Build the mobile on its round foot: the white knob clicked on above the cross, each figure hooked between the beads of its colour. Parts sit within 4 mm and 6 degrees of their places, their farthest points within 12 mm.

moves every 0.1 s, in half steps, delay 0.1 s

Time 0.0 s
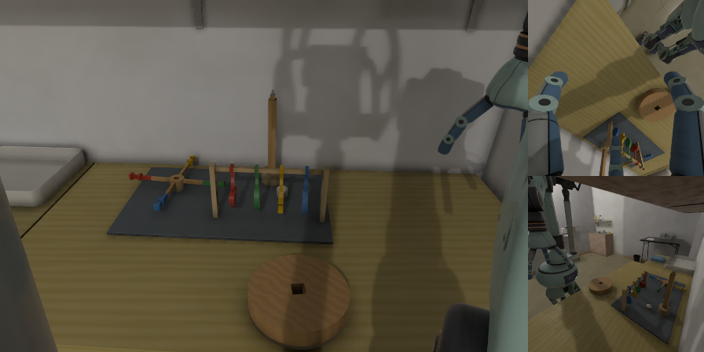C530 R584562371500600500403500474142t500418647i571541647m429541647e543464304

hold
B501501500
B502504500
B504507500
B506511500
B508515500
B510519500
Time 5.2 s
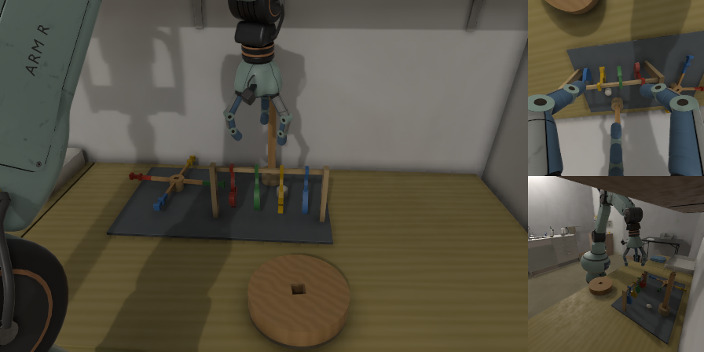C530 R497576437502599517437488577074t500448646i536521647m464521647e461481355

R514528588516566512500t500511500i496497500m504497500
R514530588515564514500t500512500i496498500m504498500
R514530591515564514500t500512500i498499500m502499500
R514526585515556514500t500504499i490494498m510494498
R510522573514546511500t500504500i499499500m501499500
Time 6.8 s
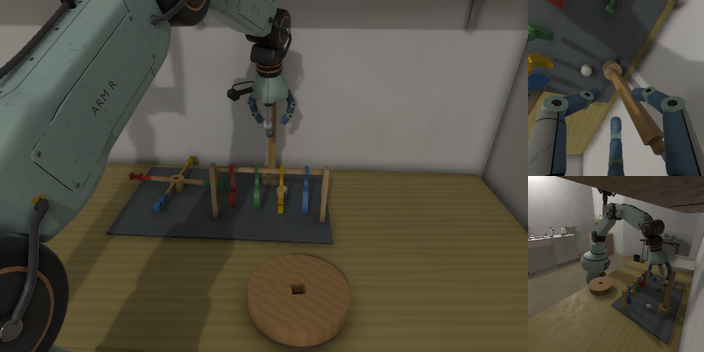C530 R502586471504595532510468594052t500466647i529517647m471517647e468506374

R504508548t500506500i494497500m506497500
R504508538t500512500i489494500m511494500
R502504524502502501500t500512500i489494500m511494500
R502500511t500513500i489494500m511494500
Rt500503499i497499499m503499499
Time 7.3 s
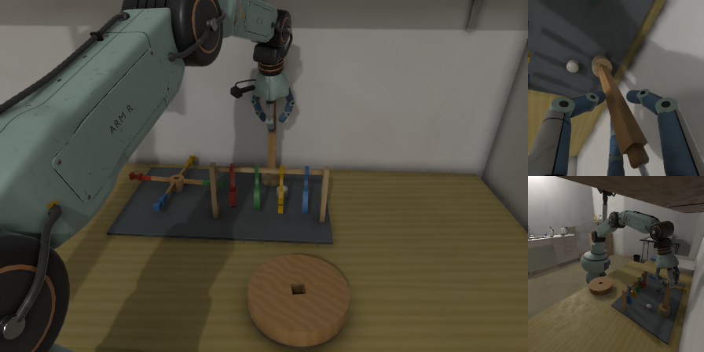C530 R502587481503595532511468594029t500477647i520511647m480511647e470518380

Rt500505498i493496497m507496497
Rt500502499i497498499m503498499
R500500500t500506498i493496497m507496497
Rt500509497i489494495m511494495
Rt500508497
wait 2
R500488500
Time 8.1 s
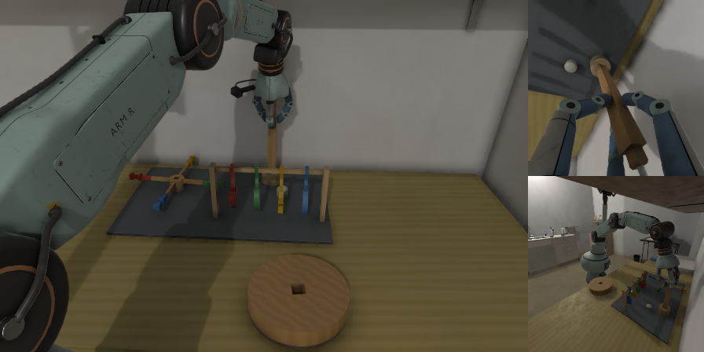C530 R503587481503595532511468594019t500483646i516509646m484509646e470518380

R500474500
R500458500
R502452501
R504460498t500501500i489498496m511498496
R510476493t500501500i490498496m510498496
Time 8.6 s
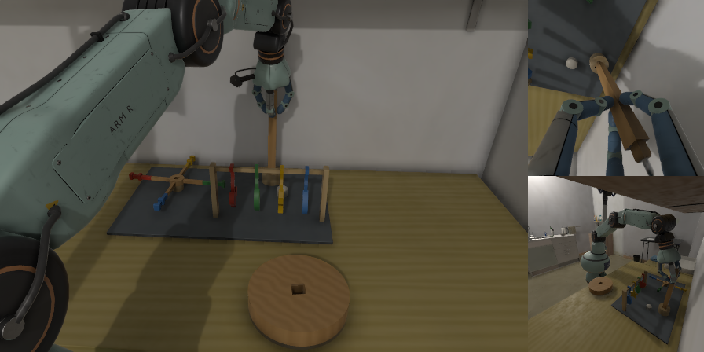C530 R503578481503595532511468594013t500489643i516505646m484505646e470517379

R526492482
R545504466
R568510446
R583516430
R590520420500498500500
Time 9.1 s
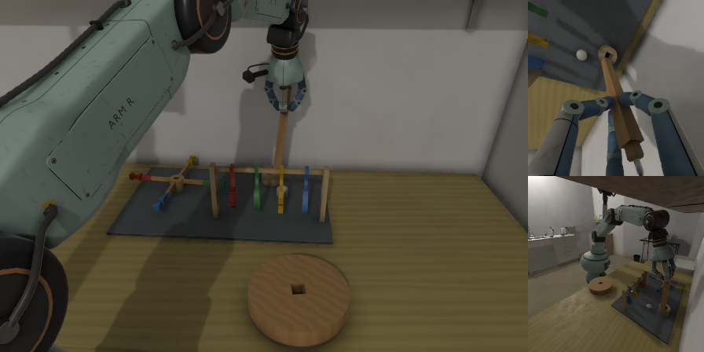C530 R515577471503595532511467594013t500489644i515505645m483505646e476508373

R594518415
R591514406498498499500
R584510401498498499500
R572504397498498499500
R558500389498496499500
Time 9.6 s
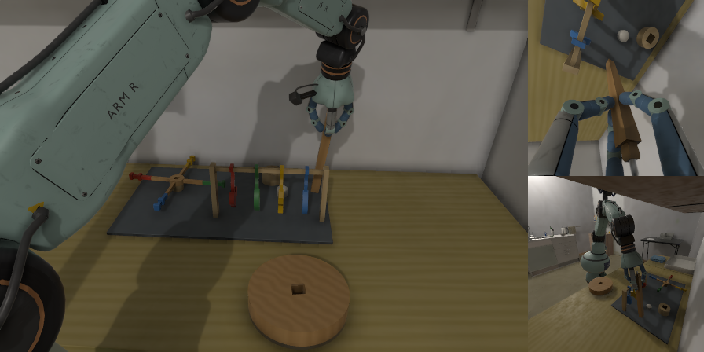C530 R539582447503594533509467594013t500489644i516505646m484505646e485498360

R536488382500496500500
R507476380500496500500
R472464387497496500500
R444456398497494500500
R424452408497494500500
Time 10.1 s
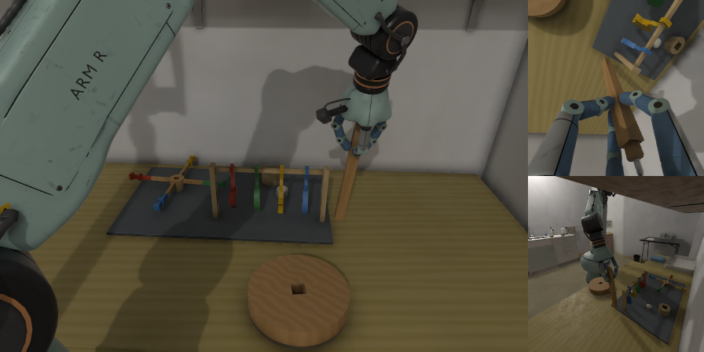C530 R541576416502594533505467594013t500489644i516505646m484505646e478479342

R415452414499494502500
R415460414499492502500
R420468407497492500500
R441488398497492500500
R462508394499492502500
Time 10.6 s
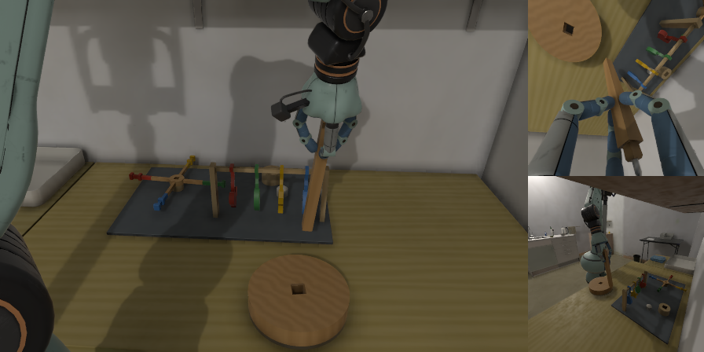C530 R519566387501594533498467594013t500489644i516505646m484505646e457464323

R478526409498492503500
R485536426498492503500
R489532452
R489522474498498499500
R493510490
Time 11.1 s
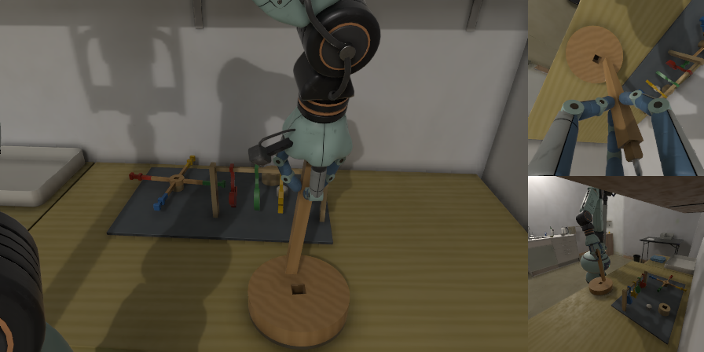C530 R514573370498594533494467594013t500489644i516505646m484505646e454462318

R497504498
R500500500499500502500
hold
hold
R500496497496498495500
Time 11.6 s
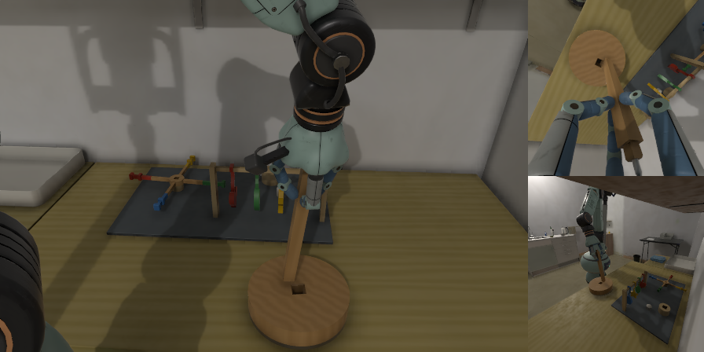C530 R514574370498595532494468594013t500489644i516505646m484505646e454462318

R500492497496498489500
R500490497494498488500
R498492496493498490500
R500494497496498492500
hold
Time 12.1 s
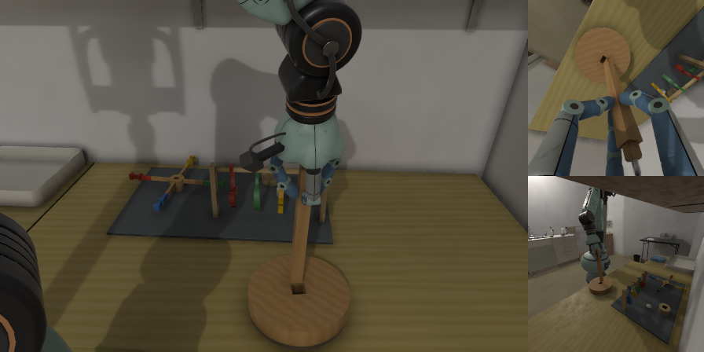C530 R514572369506596528489473596013t500489644i516505646m484505646e449461316

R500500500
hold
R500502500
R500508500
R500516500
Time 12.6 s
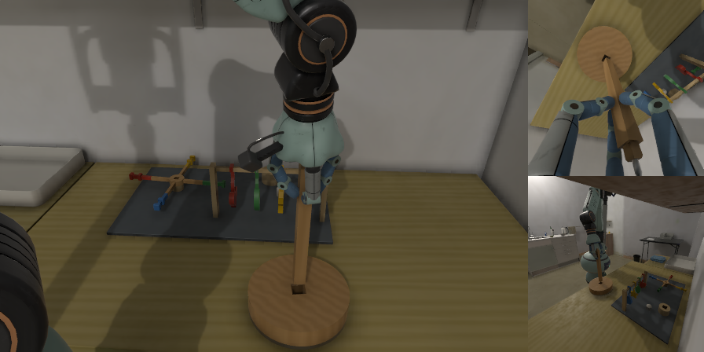C530 R514573369506596528489473596013t500489644i516505646m484505646e450462317

R500522500
R498524499
R500522500
R500522500
R500524500498500499500
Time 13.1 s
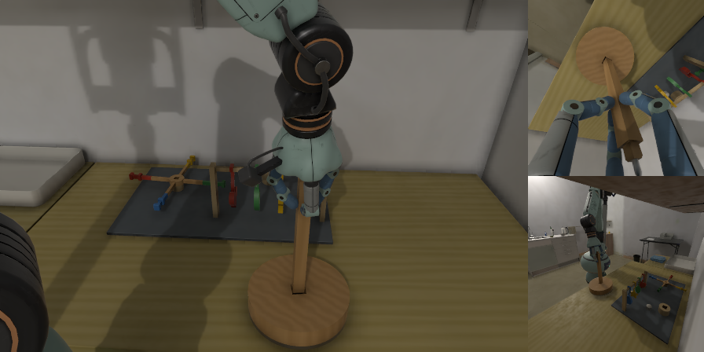C530 R514579369506596528489473596013t500489644i516505646m484505646e453462319

R500524500
R500516500
hold
hold
hold
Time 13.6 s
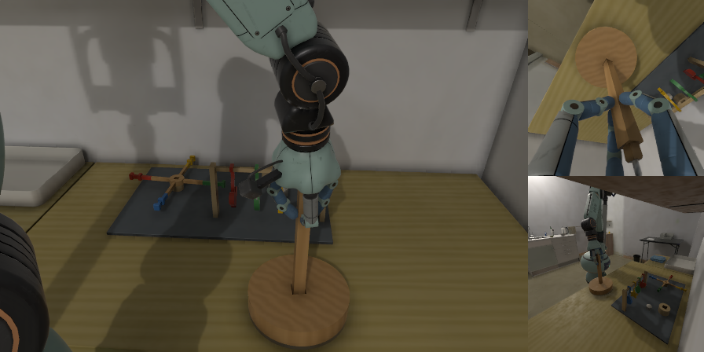C530 R514582369507596527489474596013t500489644i516505646m484505645e455463320

R498502499t500499500i492499497m508499497
R498502499499500502500t500494502i497502499m503502499
R499502502496502502500t500483503i508508501m492509501
R501504506493502502500t500481503i511510501m489510501
R501506508488502503500i512510501m488510501
R500508510481502506500t500494500i507505500m494505500
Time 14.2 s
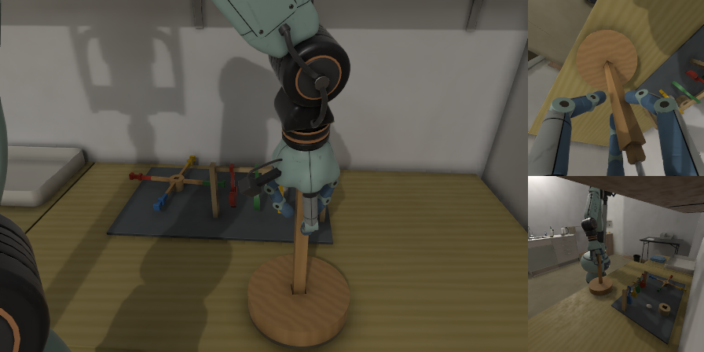C530 R514583369505598522491479597042t500471647i525514647m475514646e456464322

R500510513477502508500i502502500m498502500
R502512514477502508500
R500516510481502506500i499499500
R499518504
R500522500497500500500
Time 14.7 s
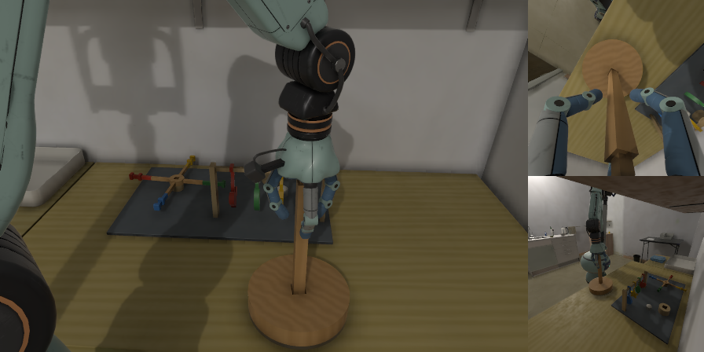C530 R514587371500600504493496600046t500469647i527515647m473516646e462467329

R501526498
R500528500
R499528502
R498530499
R498536499
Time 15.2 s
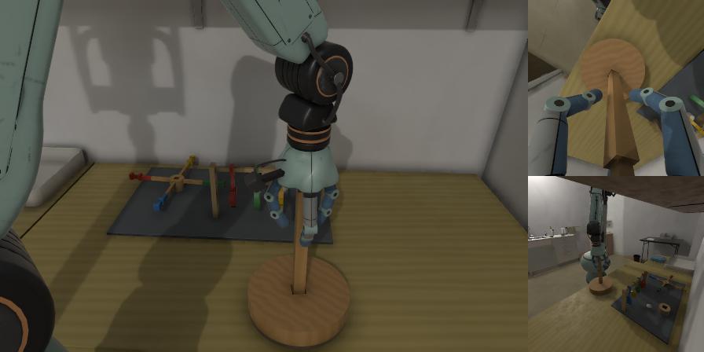C530 R514590371500600505493495600046t500469647i527515647m473516646e464468331

hold
R498536499
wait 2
R498526499t500492500i507504500m493504500
R498514499
R500500497
R500486490
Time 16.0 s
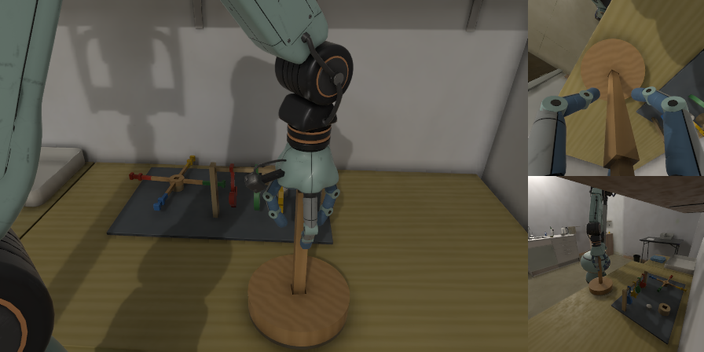C530 R514590371500600504493496600060t500462647i533519647m467519647e463468331

R502480471
R503480450
R496484435
R486482432
R462478444
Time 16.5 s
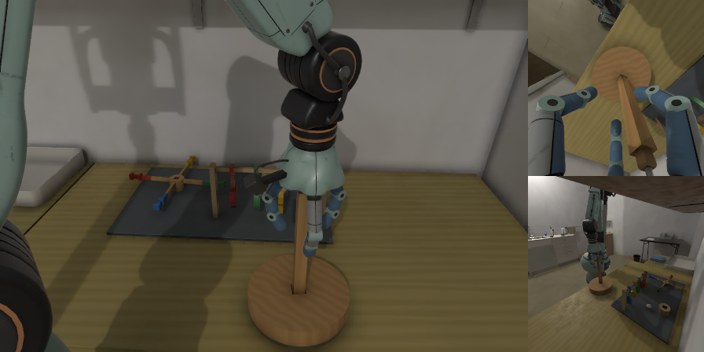C530 R513585360500600505493495600062t500461647i533519647m466520646e457464322

R436478465499498502500
R411480498
R398486529499496502500
R398492559499492502500
R410500580500492503500
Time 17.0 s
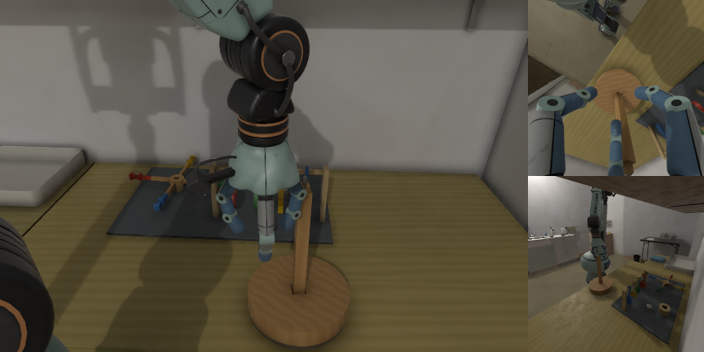C530 R492580358500600504490496599062t500461647i533519647m466520646e442461313

R422506597502490501500
R431510606502490501500
R440512610502490504500
R445516616502488504500
R451520618503488502500
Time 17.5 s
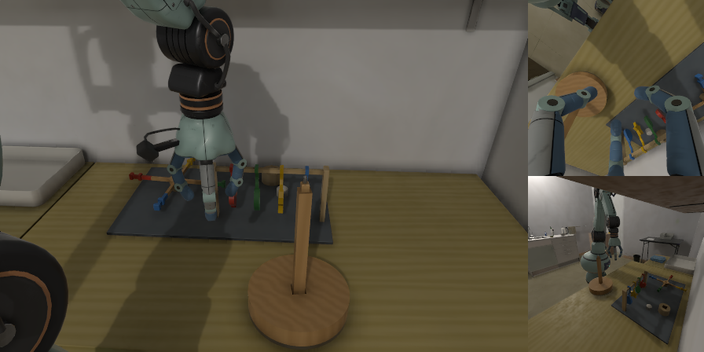C530 R473582384499600504481496598062t500461647i533519647m466520646e445464326

R454522618502488501500
R455524616502488501500
R457528618504486501500
R457534618504486501500
R456536615503486502500
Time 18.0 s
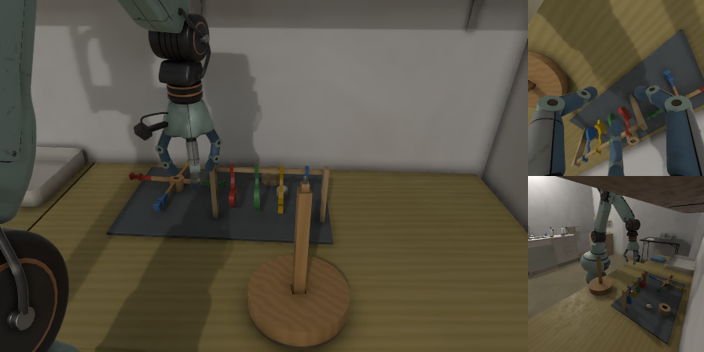C530 R461588415498600504470495595062t500461647i533519647m466520646e446474348

R456540615503484502500
R458544613503484500500
R457550610503482500500
R455554606504482501500
R456560602504482501500
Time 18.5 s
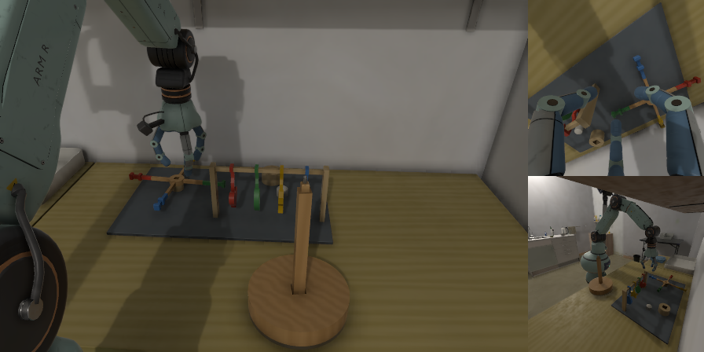C530 R448601448497600505454494589062t500461647i533519647m466520646e444494370

R460564597504482501500
R466558582502484501500
R472550564502486501500
R480538543504490501500
R488524526504494501500
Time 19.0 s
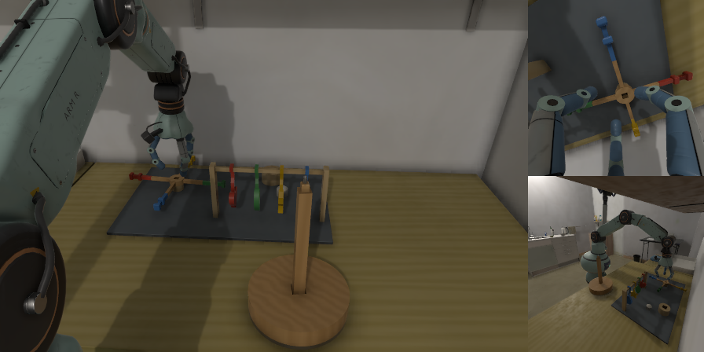C530 R440614466496600505443494582062t500461647i533519647m466520646e441517384

R494510511
hold
hold
R502510501
R502522501
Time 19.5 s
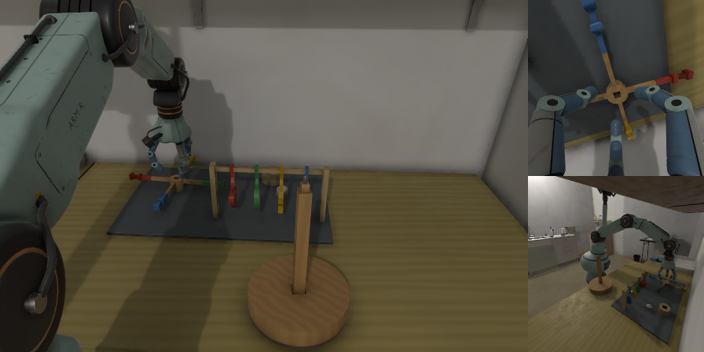C530 R439616468495600506442492581062t500461647i533519647m466520646e441519385

R499534502498500499500
R497540500t500506500i495497500m505497500
R498536499t500512500i490494500m510494500
R500526500t500512500i490494500m510494500
R500514500t500512500i489494500m510494500
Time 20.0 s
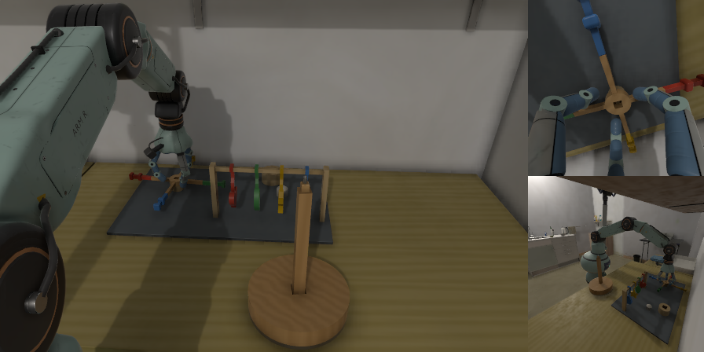C530 R439625468496600505442493581047t500469647i528516647m472516647e440525387

Rt500512500i489494500m510494500
Rt500501499i498499499m502499499
Rt500501498i494497497m507497497
Rt500504496i489495494m511495494
Rt500506497m512495495
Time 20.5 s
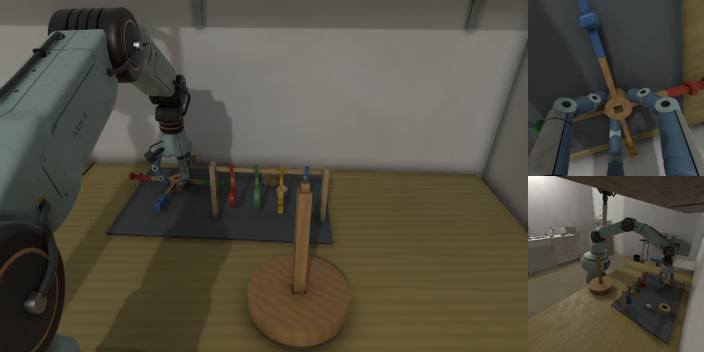C530 R439626469496600506442493581036t500477646i524512647m475513647e440525387

Rm511496496
hold
hold
R500488500
R500474500
R500458500
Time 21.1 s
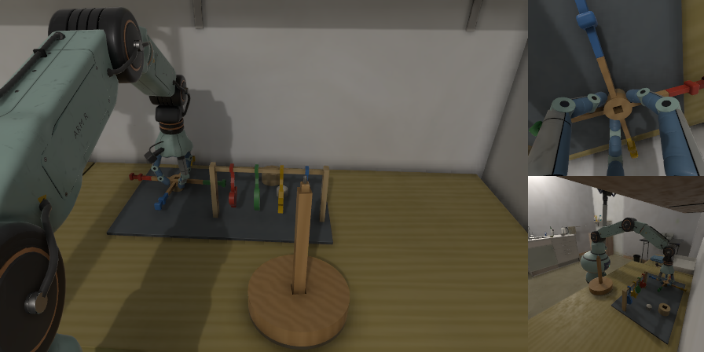C530 R439624469496600505442493581035t500477645i524512646m476512646e440523387

R505446496
R519430484500502500500
R534418471500504500500
R551414456500510500500
R562416441500516500500
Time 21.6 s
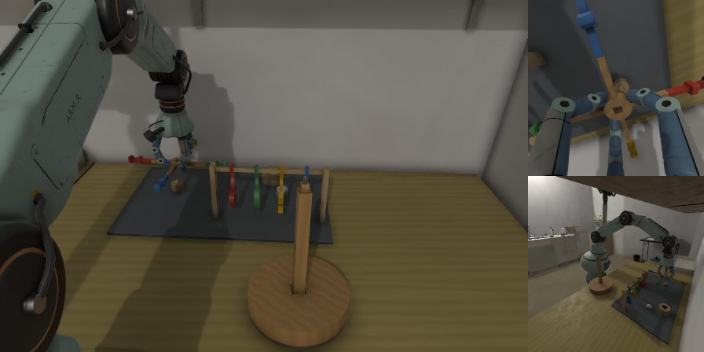C530 R444606464496600506444493582035t500477645i524512646m476512646e443507379

R568420433500522500500
R570424427498528499500
R569428422498530499500
R567432420497530500500
R568434416497532500500
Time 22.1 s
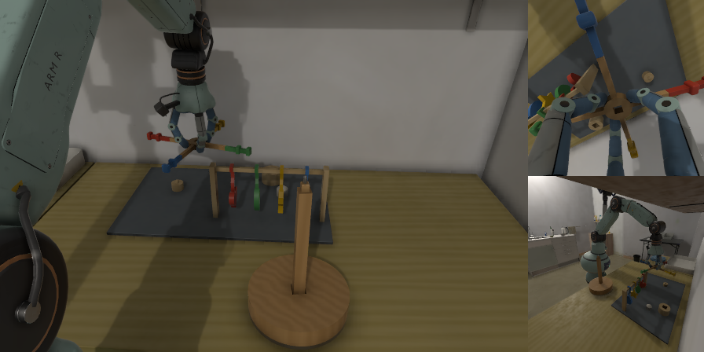C530 R462586445498600508464492593035t500477645i524512646m476512646e449485361

R566436415498532499500
R565438414498534499500
R564440411500536500500i488497496
R566444409500536500500
R565446406497538500500
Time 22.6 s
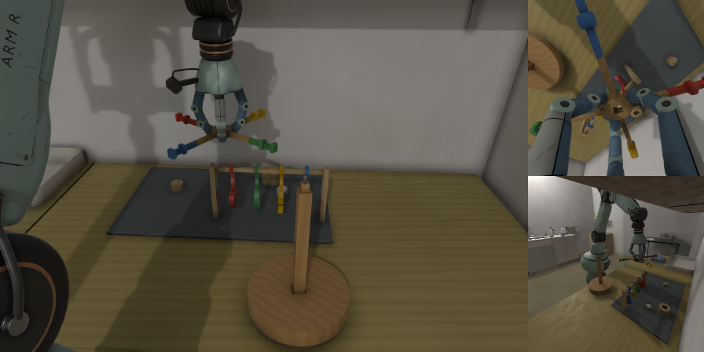C530 R480569421500600509495491599035t500477645i523512646m476512646e451470340

R564450405497540500500
R563452402498542499500
R563456400498542499500
R563462400497544500500
R564470401497544500500
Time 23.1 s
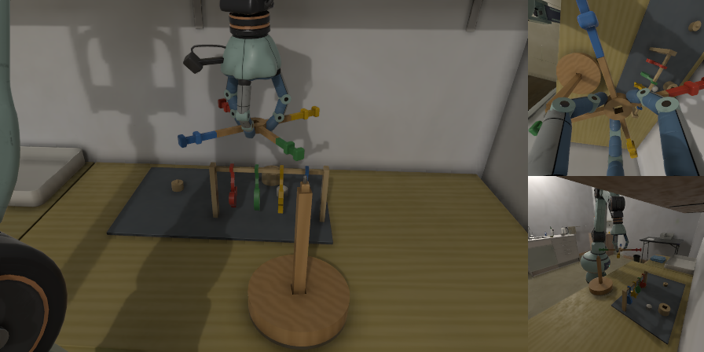C530 R497556395502600508532492594035t500477645i523512646m476512646e448463322

R565480404498544499500
R559492414498540499500
R547504430498534499500
R532510454498522499500
R519510474497514500500
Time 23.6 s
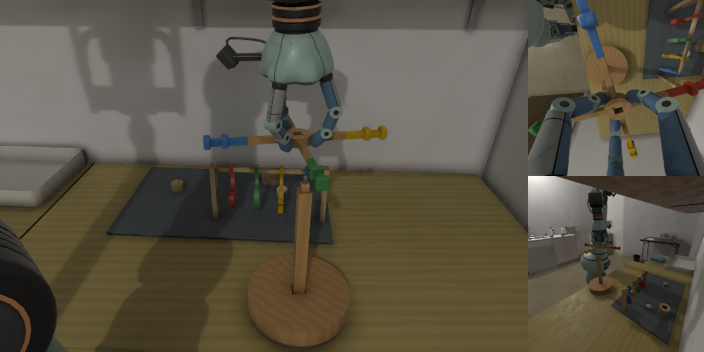C530 R511554372505600507563492577035t500477645i523512646m476512646e446461316

R510506490
hold
R500500500
hold
R500502500
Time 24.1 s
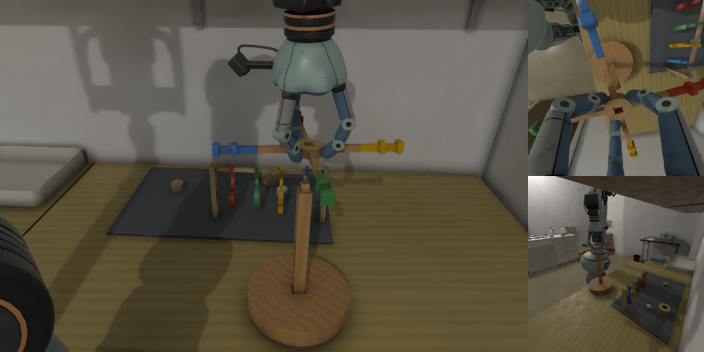C530 R513555370505600506566493575035t500477645i523512646m476512646e447461316

R500510500501500498500
R499520502
R497530500
R497536500
R497534500
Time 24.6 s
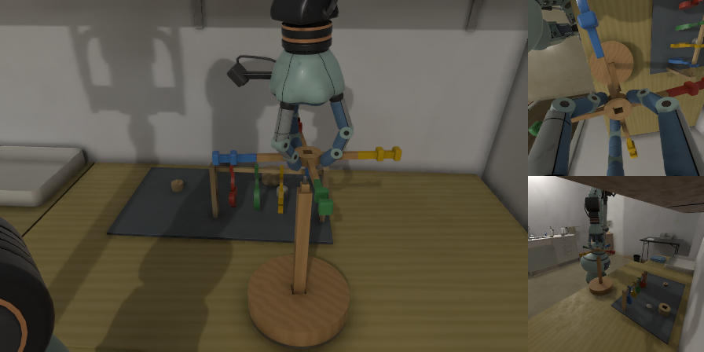C530 R513561370505600506566492575035t500477645i523512646m476512646e448462318

R499528502
R500522500
R500520500
R500518500501500498500
R500518500
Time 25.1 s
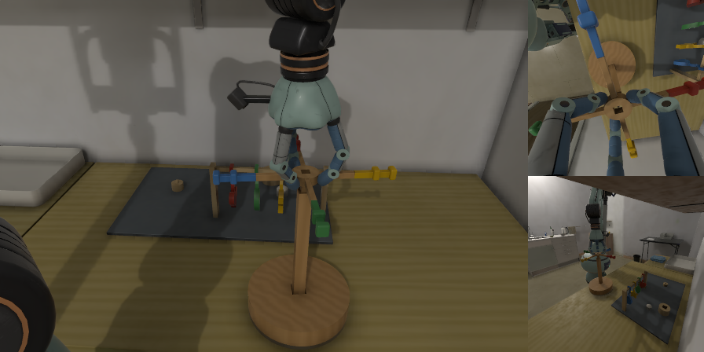C530 R513567370505600506566492575035t500477645i523512646m476512646e450462320

R500516497
R501514496
Rt500504499m512496496
hold
R500500500
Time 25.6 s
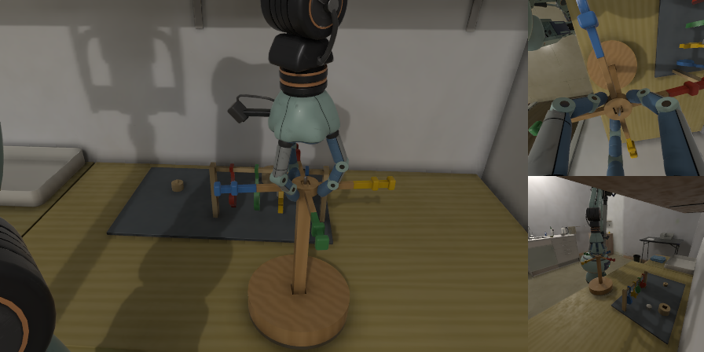C530 R513570370506600506566491575035t500477645i523512646m476512646e451463320

hold
Rt500503499i491497497m509497497
Rt500501500i497499499m503499499
Rt500499500i501501500m499501500
Rt500497500i503502500m497502500
Rt500495500i504503500m496502500
Rt500491500i506504500m494504500
